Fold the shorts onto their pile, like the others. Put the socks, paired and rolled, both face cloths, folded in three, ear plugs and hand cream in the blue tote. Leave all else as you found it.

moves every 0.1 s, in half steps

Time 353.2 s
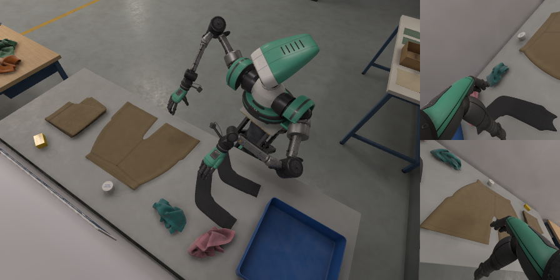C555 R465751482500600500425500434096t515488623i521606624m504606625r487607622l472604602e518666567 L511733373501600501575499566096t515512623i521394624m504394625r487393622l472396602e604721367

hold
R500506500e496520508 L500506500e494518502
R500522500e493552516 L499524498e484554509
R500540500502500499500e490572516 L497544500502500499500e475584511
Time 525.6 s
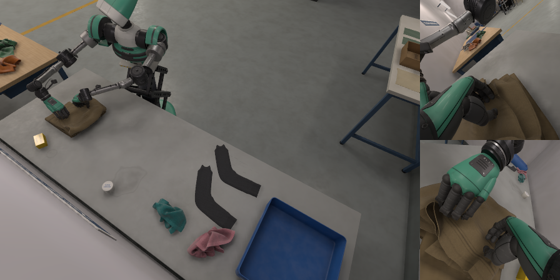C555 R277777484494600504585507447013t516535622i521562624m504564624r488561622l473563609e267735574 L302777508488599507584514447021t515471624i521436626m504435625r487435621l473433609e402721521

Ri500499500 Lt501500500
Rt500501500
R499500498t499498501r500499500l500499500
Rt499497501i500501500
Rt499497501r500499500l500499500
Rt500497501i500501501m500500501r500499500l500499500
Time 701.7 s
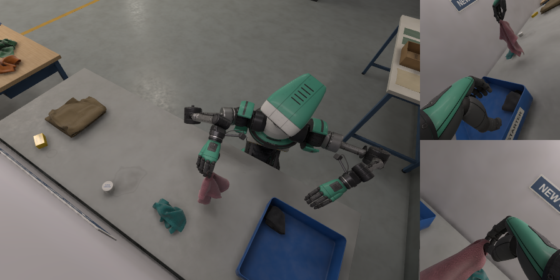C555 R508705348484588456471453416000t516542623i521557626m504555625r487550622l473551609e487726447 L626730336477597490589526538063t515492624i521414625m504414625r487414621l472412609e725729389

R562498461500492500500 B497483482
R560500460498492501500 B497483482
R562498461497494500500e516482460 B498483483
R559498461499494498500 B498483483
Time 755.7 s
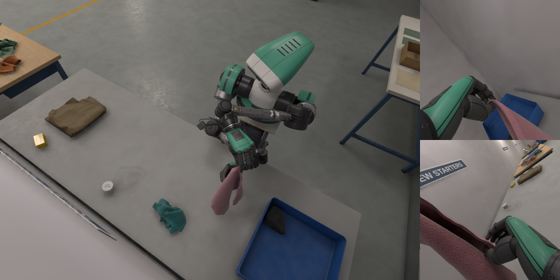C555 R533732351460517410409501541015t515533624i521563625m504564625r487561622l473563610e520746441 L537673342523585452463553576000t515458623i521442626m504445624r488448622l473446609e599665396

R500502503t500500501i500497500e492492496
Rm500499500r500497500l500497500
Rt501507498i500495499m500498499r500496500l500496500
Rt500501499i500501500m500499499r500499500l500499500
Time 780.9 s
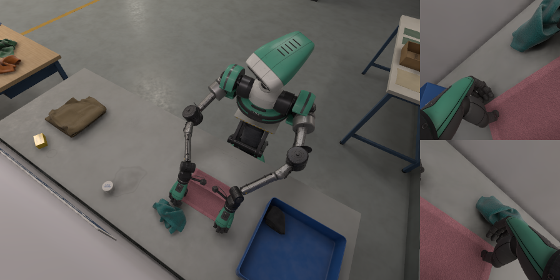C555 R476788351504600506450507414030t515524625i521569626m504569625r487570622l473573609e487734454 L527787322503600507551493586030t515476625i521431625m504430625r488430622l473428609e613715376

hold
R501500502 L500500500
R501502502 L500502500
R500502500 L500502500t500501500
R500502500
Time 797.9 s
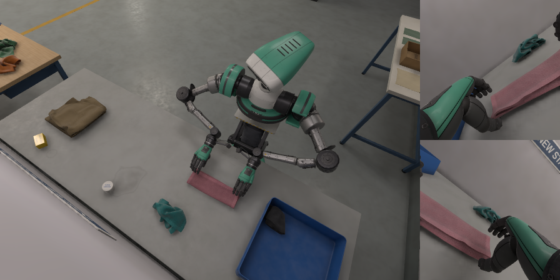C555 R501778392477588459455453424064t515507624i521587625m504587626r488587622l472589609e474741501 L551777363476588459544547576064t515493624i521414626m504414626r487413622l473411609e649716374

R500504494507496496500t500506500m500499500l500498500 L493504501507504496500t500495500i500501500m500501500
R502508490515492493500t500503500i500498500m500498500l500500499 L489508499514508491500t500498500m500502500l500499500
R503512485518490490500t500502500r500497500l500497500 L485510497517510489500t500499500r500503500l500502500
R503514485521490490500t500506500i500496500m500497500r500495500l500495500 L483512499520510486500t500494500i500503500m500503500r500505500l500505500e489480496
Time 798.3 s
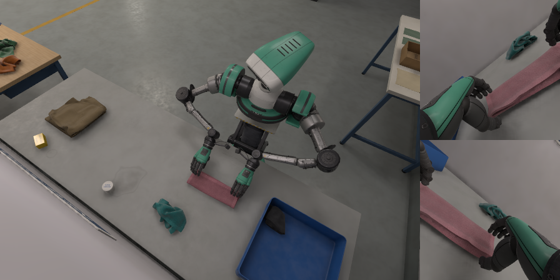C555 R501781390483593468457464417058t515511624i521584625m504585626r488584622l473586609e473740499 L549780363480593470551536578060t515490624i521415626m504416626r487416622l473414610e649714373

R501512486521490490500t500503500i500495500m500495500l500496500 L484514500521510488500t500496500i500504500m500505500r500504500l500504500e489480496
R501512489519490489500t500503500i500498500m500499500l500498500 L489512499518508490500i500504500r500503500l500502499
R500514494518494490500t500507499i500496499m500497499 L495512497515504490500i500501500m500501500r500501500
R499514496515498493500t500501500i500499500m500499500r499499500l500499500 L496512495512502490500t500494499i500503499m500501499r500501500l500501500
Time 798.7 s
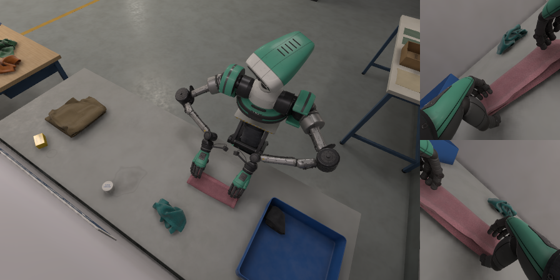C555 R502784389491598481460479411047t515518624i521579625m504581625r488581622l473582609e473739495 L547783363487598483557521579052t516486624i521419626m504420626r487420622l473418609e646711373

R500516497513500494500t500504500i500497500m500497500 L497514497511502491500t499500500i500501500m500501500
R500514497512500495500t500497500i500499500r500498500l500499500 L499514498512500493500t500495500i500503500m500503500r500501500l500501500
R499512498510500494500 L499512498510500494500t500502500i500501500m500501500
R500512497509500495500m500499500l500499500 L499510498508500494500t500501500r500502500l500502500
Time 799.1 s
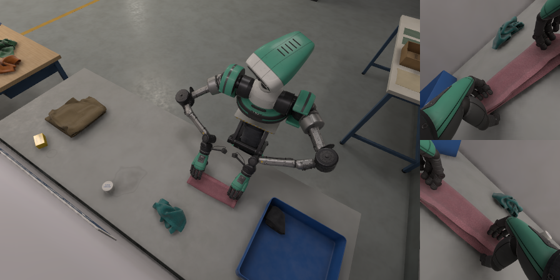C555 R501787388496599489459488410047t515516624i521578625m504579625r488579622l473581609e473739492 L546786363493599491559512580047t515483624i521422625m504422625r487421622l473419609e645711372

R499510498507500496500 L499508498506500495500i500501500m500501500r500501500l500501500
R500508500i500500501m500499500 L500508500505500496500
Rr500500499
hold
hold
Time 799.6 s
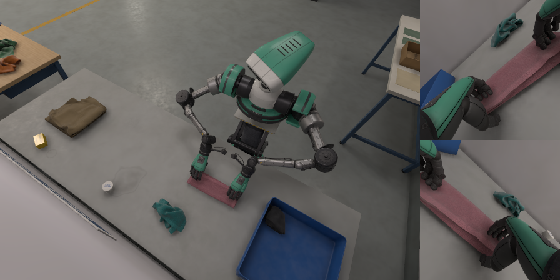C555 R502788388496600491459490409047t515515624i521577626m504578625r488579621l473581609e474740491 L546786363495600493559509580047t515484624i521422625m504422625r487422622l473420609e643710372

R500508500t500501500i500499499r500496500l500496500 L500506500500500500500t500498500r500505500l500504500
R499508498498500501500t500508500i500495499m500498500r500493500l500494500 L499506498498500501500t500493500i500503500m500501500r500506500l500505500
R497508497497500503500t501514499i500492499m500497500 L499506498497500503500t500496500i500505500m500504500r500504500l500503500
R497506497496500501500t501517497i500491499m500496499l500497500 L499504496497500503500t500496500i500503500m500501500r500503500l500503500
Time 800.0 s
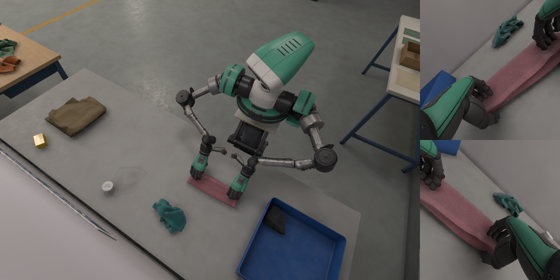C555 R501788387495599489459488410034t516525624i521573625m504575625r488573621l473575609e474740491 L546786362493599491559512580040t515480624i521425625m504425625r487426622l473424609e643711372

R497506497496500501500t501514497i500490499m500495500r500496500l500496500 L499504496497500503500t500499500m500501500
R499506498494500502500t501510498i500491499m500495500r500495500l500495500 L497504497497500503500t500496500i500505500m500504500r500504500l500504500
R499506498494500502500t500506499i500492499m500495500r500495500l500495500 L499504496495500504500
R497506497495500504500t500505499i500493499m500495500r500495500l500495500 L498504494495500504500t500496500i500505500m500504501r500504500l500504500
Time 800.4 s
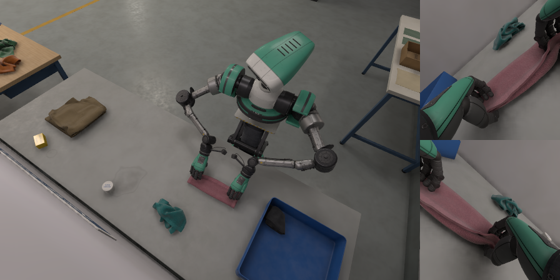C555 R501788386493598484460483410015t516537621i521565624m504569624r488568621l473569609e474741492 L545786361490599487559516580032t515476624i521429625m504429625r488431622l473428609e644712372

R497506497495500504500t500505499i500493499m500496500r500496500l500496500 L497504497495500504500t500497500i500505500m500504501
R497506497494500502500t500505499m500496500r500496500l500496500 L497504497495500504500t500496500i500505500m500504501r500504500l500504500
R496504498494502502500t500506499i500494499m500496500r500496500l500497500 L499506496495500504500t500499500i500502500m500502500e497500500
R496504495494502502500i500494499l500497500 L498506494494500502500t500493498i500504499m500502499r500505500l500505500
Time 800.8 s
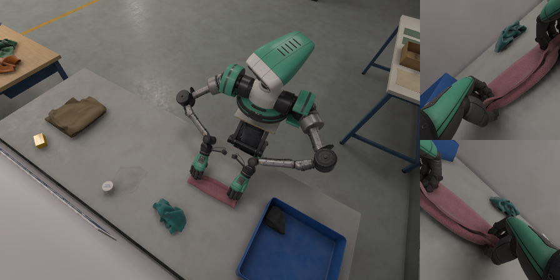C555 R500788386491597480460478411011t517538621i521563624m504565624r488563621l473565609e474741493 L545786361487598484558520579026t516474624i521433625m504433625r488435622l473432609e644712373

R496506495496500501500t500507498i499493498m500496499r500497500l500497500 L496506495494500502500t501487497i500507498m500503499l500504500
R496506495496500501500i499492498r500497500l500497500 Lt501483495i500509498m500504499
R495504497495500504500t500507498 L499504496497498503500l500502500
R497504497497500503500m501497500 L499502496497498503500t500492498i500506499m500503500r500502500l500502500
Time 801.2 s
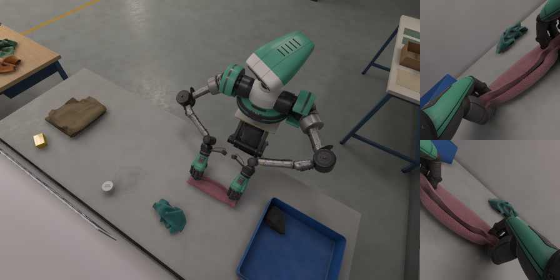C555 R500788385489597476460474412009t517538622i520562625m504564624r488559621l473561609e475742493 L544787360486597481557524578009t516462621i521438624m504437624r488438622l473436609e643713373

Rt500508498 L500502497497500503500
R496506498497500500500i500492498r500499500l500499500 Lt500492498i499506498m500503500r500502500l500502500
Rt500508497m500497499 Li499507498m500503499r500503500l500503500
Rt500509497i500491498m500496499r500498500l500498500 L499504498t500491497
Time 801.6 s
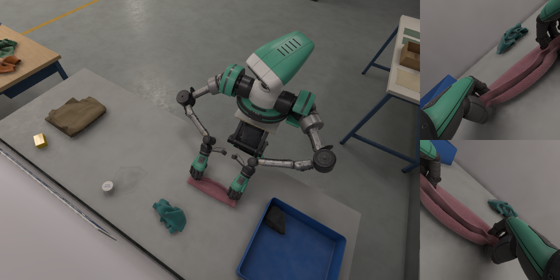C555 R500788384489596474461472412008t517539622i521562625m504563625r488559621l473560609e475742494 L544787360485597480557525578008t516461622i521439625m504438624r488441622l473440609e644713373

Li500508498m500503499
Ri500491497
Ri500491497m500496499r500498500
Rt500510497 Lm501503500
Lr500502500l500501500
Lt500490497
R498506501l500499500 Li500508498m500503499
Ri499491497 Lm500504499
Li499509498r500502499l500501500
Rm500496499 Lt500489496i499509497
Ri500490497 Li499509497m500504498l500502500
Lr500502500
Li500509497m500504499
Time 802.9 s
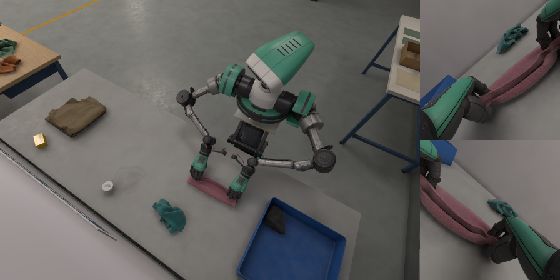C555 R500788384489596474461472412008t517539622i521561625m504562625r488557622l473558609e475742494 L544786359485597480557525578007t516461623i521440625m504440625r487444622l473443609e644714373

Rt500511496r500498500
R498502501498502501500m500495498 L502500499498500501500
R497494500497502503500e496494501 L502494499495500504500
R497486500493500504500 L500484500491500508500
R497476497488500505500 L499476498488500507500t500488496
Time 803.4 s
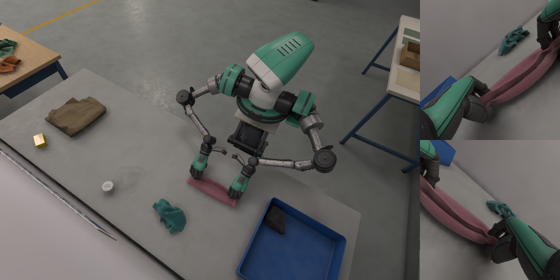C555 R500786384488595472461469413007t517539622i521561625m504561625r488556622l473558609e474741494 L544785359482595476557530577006t516461623i521440625m504440625r487445622l473443609e645714373

R497470497488500505500 L499470496488500507500
R497466497491500505500l500499500 L499468496492500506500i499510497m500504498
R496464493 L496464493495500504500r500501500
R493462488 L491462486497500503500e499478498
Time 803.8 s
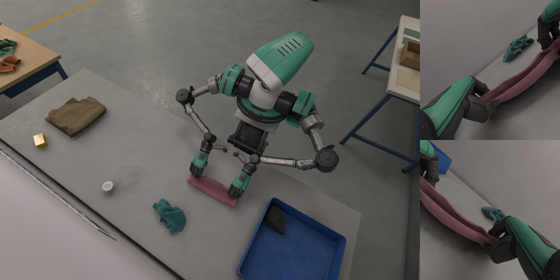C555 R499779383485593466462462416006t517539622i521561626m504561625r488556622l473558609e474740495 L543778358478593470555537575006t516460623i521440626m503440625r487445622l473443609e647713373

R489456481 L488458479
R485450473 L484452472
R480446464 L480446464
R476442460 L475442458
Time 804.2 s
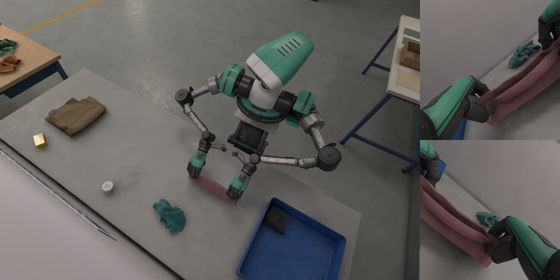C555 R495769377485593466462463416006t517539622i521561626m504561625r488556622l473557609e473737490 L539768352477593470555538575006t516460623i521440626m503440625r487446622l473443609e646707373

R474440457e496476464 L473442452e485468497
R473438452 L472440451e483466499
R472438451 L470438449m501505499e479470500
R470440449 L469440448e476474499
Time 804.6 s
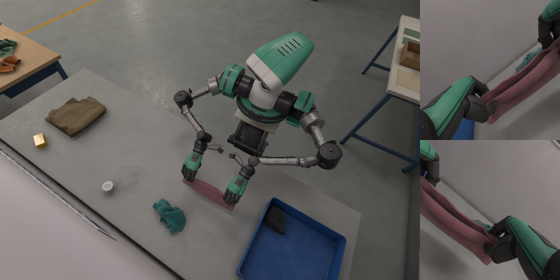C555 R489756366485593466462463415006t517539622i521561626m504561625r488556622l473557609e472733482 L533755341478593470555537575006t516460623i521440626m504440625r487446622l473443609e642701372

R470440449 L471440446m501505498l499501500
R473446452 L473448449t500488496r500501500
R475448455 L474448454l500501500
R478454461 L476454460
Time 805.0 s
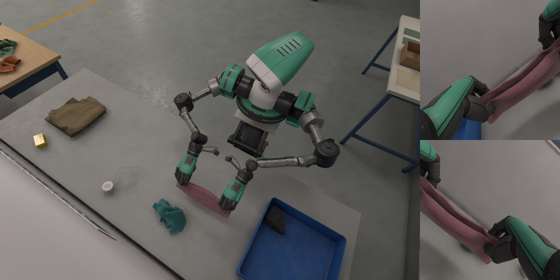C555 R483745356485593466461463415006t517539622i521561626m504561625r488556622l473557609e474728472 L527743330478593470555537575005t516460623i521440626m504441625r487446622l472444609e637696372

R480462467 L480462467i500511496
R485470473 L484472472
R490480482 L490482482
R496490493497498500500 L496490493
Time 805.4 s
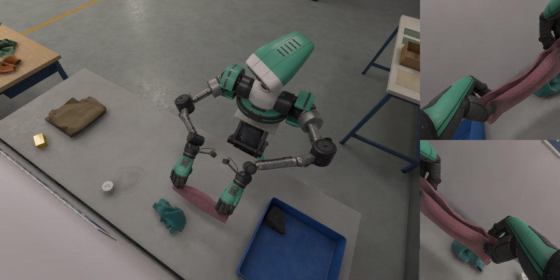C555 R479738350484593466461463416006t517539622i521561626m504561625r488556622l473557609e476725466 L523737324478593470555537575005t517460623i522440626m504441625r487447622l473445609e632695373

hold
L500498500
Le496492501
hold
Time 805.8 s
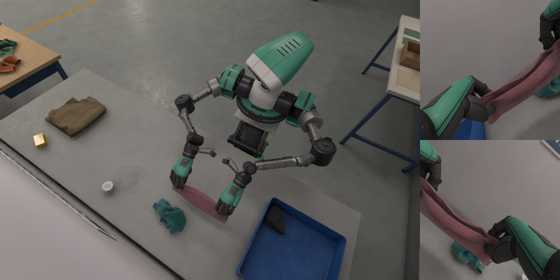C555 R479738349485592465462462416006t517539622i521561626m504561625r488556622l473557609e475726467 L523737324477593470555538575005t517460623i522440626m504441625r487447622l473445609e632694373

hold
hold
hold
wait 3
B500502500
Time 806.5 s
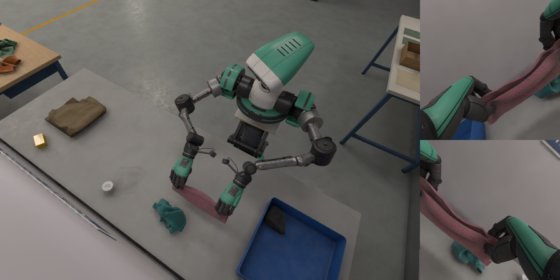C555 R479738349485592465462462416006t517539622i521561626m504561625r488556622l473557609e475725467 L523737324477593470555538575005t517460623i522440626m504441625r487447622l473445609e632694373

B500508500
B500516500
B500524499
B501531499
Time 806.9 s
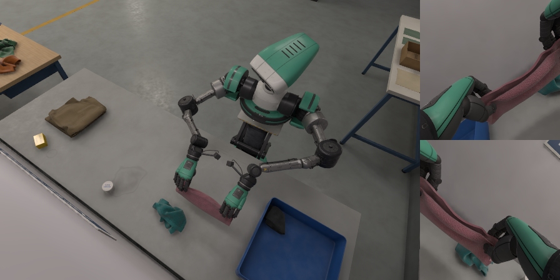C555 R486738346485592465462462416006t517539622i521561626m504561625r488556622l473557609e481725464 L529737320478593470555538575005t517460623i522440626m504441625r487447622l473445609e637694370

B501537499
B501543499
B500549499
B500554499
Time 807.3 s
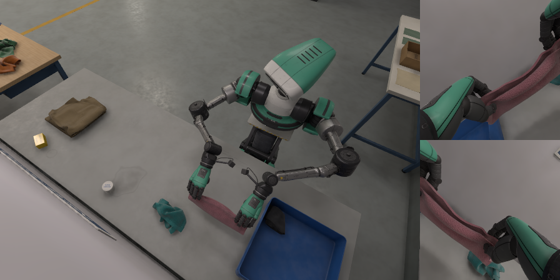C555 R502738336485593465462462416006t517539622i521561626m504561625r488556622l473557609e497725455 L546737310478593470555537575005t517460623i522440626m504441625r487447622l473445609e653694360

B501558499
B501562498
B501565498
B501566499
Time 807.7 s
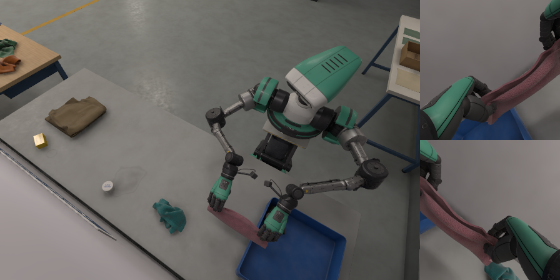C555 R525738323485593465461462416006t517539622i521561626m504561625r488556622l473557609e519725442 L569737297477593470555538574005t517460623i522440626m504441625r487447622l473445609e675694347

B501566499
B501566498
B501565498
B501563499
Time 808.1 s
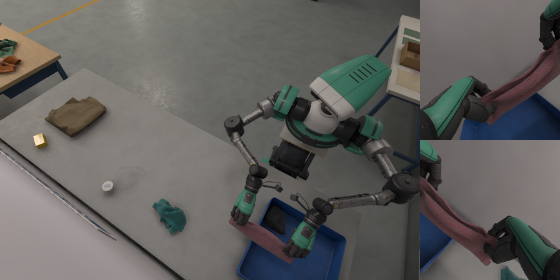C555 R549738309484593465461462416006t517539622i521561626m504561625r488556622l473557609e544725428 L592737283477593470556538574005t517460623i522440626m504441625r487447622l473445609e699694332

B501560499
B501556499
B500552499
B500547499
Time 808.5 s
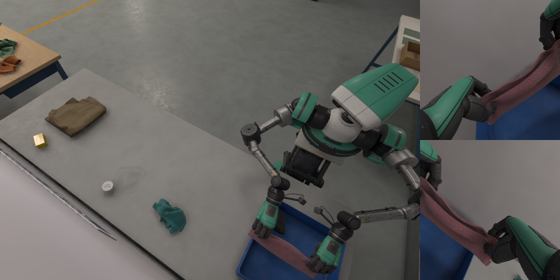C555 R569738297484593466461462416006t517539622i521561626m504561625r488556622l473557609e565725416 L613737271477593470556538574005t517460623i522440626m504441625r487447622l473445609e720694320

B501540499
B501534499
B500527499
B500519499
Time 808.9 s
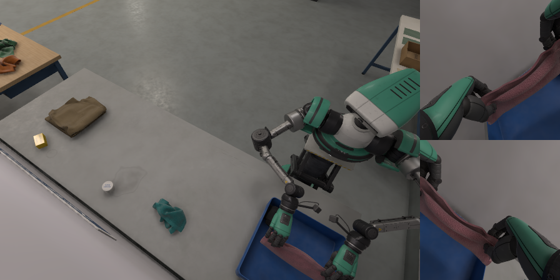C555 R581738290484593466460462416006t517539622i521561626m504561625r488556622l473557609e578725409 L624737264477593471556538574005t517460623i522440626m504441625r487447622l473445609e733694312

B500512500
hold
hold
hold
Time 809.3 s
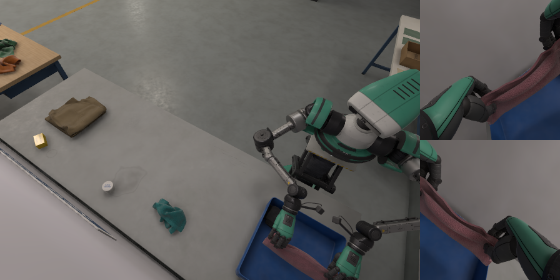C555 R582738290484592465460462416006t517539622i521561626m504561625r488556622l473557609e581725407 L625737263477593470556538574005t517460623i522440626m504441625r487447622l473445609e735694310

hold
hold
hold
hold
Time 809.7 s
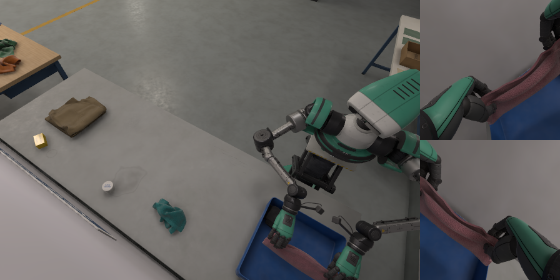C555 R582738290484593465460462416006t517539622i521561626m504561625r488556622l473557609e581725407 L625737263477593470556538574005t517460623i522440626m504441625r487447622l473445609e735694310

hold
R494504490498500501500 L494504490498500501500
R489508475497500503500 L489508478497500503500
R486514465496500501500 L487514469497500503500
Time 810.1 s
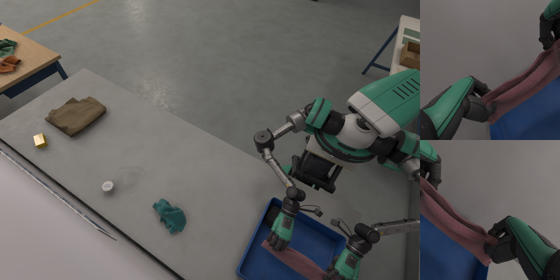C555 R580739286483592464461461417006t517539622i521561626m504561625r488556622l473557609e581726405 L624738260476592469556539573005t517460623i522440626m504441625r487447622l473445609e734695310

R483516462494498502500 L484518466495498504500
R479520460494498502500 L483524464495498504500
R478524458494500502500 L483524462493498504500
R480528457494500502500 L482526460493500504500
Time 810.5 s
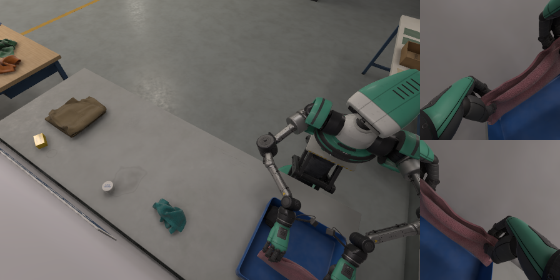C555 R576744277482590461462457418006t517540622i521561626m504561625r488556622l473557609e585727400 L620743252474590465554543572005t517460623i522440626m504441625r487447622l473445609e729699310

R481530459493500504500 L483530462495500504500e469518503
R482530460 L483532464495498504500
R483532464494500502500 L484532469495498504500
R487530472 L487532475
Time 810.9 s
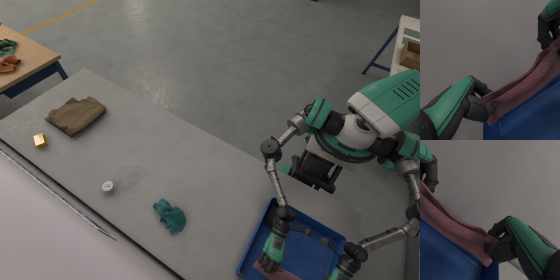C555 R572752269481589458463454419006t517540622i521561626m504561625r488556622l473557609e590728394 L616750244473589463552546572005t517460623i522440626m504441625r487447622l473445609e722704311

R488534479 L490534479
R490536485498500501500 L493536485
R493540488 L495542488
R494544490e514508491 L497546490
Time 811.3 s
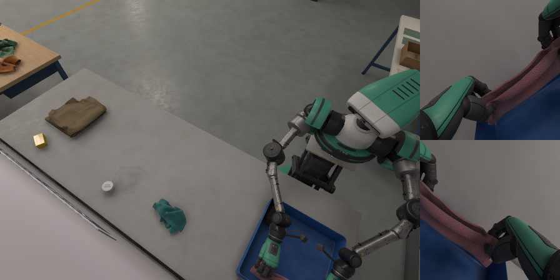C555 R570760266481589458464454419006t517540622i521561626m504561625r488556622l473557609e593730391 L615759241472589463552546572005t517460623i522440626m504441625r487447622l473445609e717709312

R495548491e514508491 L495548494498500501500
R496548495e515512493 L498546494
R499544498e513514494 L497544497
R501538502e510514499 L501538502
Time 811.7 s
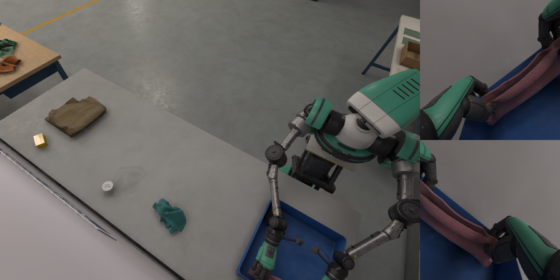C555 R570770265481589458464454419006t517540622i521561626m504561625r488556622l473557609e596732389 L614769240472588463552547571005t517460623i522440626m504441625r487447622l473445609e713715314

R504532505e504516505 L504534507
R506528510e499518511 L507528512
R507528515e496520517 L510528515
R509524516e496520517 L510524515
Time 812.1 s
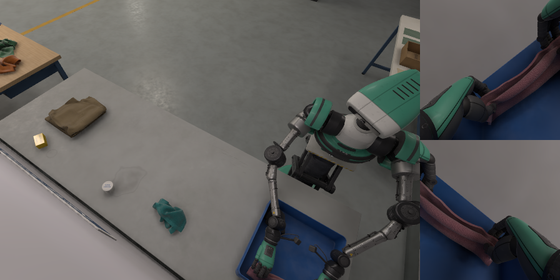C555 R571777267481588457464453419006t517540622i521561626m504561625r488556622l473557609e596736391 L615776242472588462552547571005t517460623i522440626m504441625r487447622l473445609e715719314

R510524518e497518518 L510524518
R509522516e497514515 L509520516502500499500
R507520515502500499500 L509518514503500497500
R507522515506500498500 L510522515505500496500
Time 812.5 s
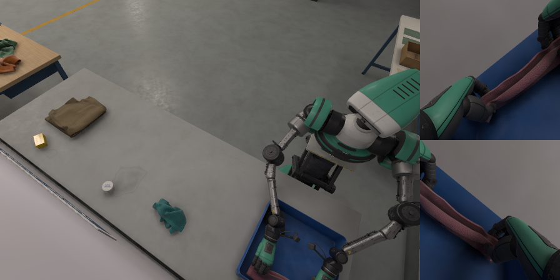C555 R573782270481589458464454419006t517540622i521561626m504561625r488556622l473557609e596739394 L617780246473589464553545572005t517460623i522440626m504441625r487447622l473445609e717721314

R510520515510500497500 L510520515506500495500
R509518514510500497500 L509516514508500494500
R507514512509500495500 L506512513508500494500
R506510510509500495500 L506510510508500494500
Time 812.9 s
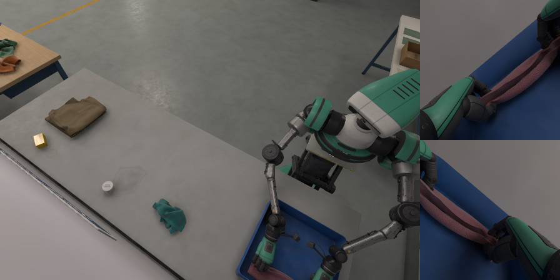C555 R575786274484592465462461416006t517539622i521561626m504561625r488556622l473557609e595740395 L619784249477592469555539574005t517460623i522440626m504441625r487447622l473445609e718721314

R504506507i499489497 L504506507506500495500
R501504504504500499500
L501502502t500487495
R500500500r500499500
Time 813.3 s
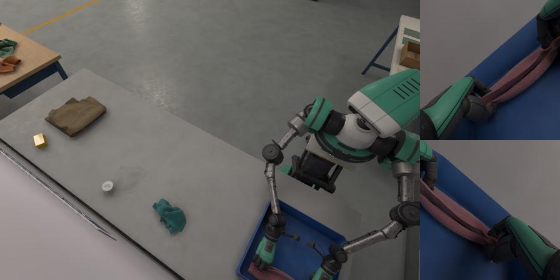C555 R575786274485593467462464415006t517539622i520561626m504560625r488556622l473557609e595739395 L620785249479593470555537575005t517460623i522440626m504441625r487447622l473445609e718720314

Rt500511496
Ri500489496
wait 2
R500502500503500497500 L500500500503500497500t500488495
R500502500507500496500t500510497i500490497 L500502500507500496500t500488496
R501502502510500497500t499507498i500492497m500497499 L500502500509500495500t500491497i499509498m500504499r500499500l500499500e487486500
